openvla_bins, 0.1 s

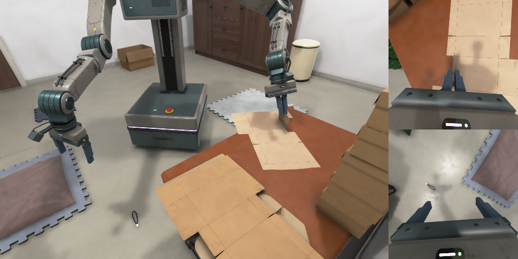R -417 88 700, -9 79 60, -94 -26 21, 110. L 372 -74 831, 22 95 21, -97 20 12, 6. Camera 844, -5 -82 -58

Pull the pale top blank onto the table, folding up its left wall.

128 128 128 128 128 128 255 128 128 128 128 128 127 107
